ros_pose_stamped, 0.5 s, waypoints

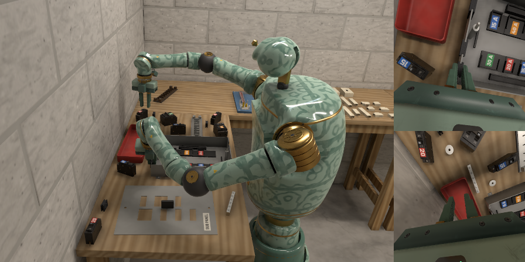R 606 -415 1013, 1 1 -100, -97 24 -1, 24. L 536 -75 915, 1 -39 -92, -100 0 -1, 11. Base. Camera 387 1053 1661, -2 -88 -47, -100 0 4
right_pose: {position: {x: 0.6064, y: -0.4155, z: 1.0134}, orientation: {x: -0.617, y: 0.787, z: 0.001, w: 0.005}}
right_gripper: {position: 0.0237}
left_pose: {position: {x: 0.5358, y: -0.0751, z: 0.9148}, orientation: {x: 0.691, y: -0.695, z: 0.145, w: 0.139}}
left_gripper: {position: 0.0107}
base: {forward: 0.0000, left: 0.0000, turn_left: 0.000}

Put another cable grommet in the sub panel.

right_pose: {position: {x: 0.6064, y: -0.4153, z: 1.0134}, orientation: {x: -0.617, y: 0.787, z: 0.001, w: 0.005}}
left_pose: {position: {x: 0.5359, y: -0.0712, z: 0.9121}, orientation: {x: 0.692, y: -0.695, z: 0.140, w: 0.136}}
left_gripper: {position: 0.0237}
base: {forward: 0.0000, left: -0.0001, turn_left: 0.000}
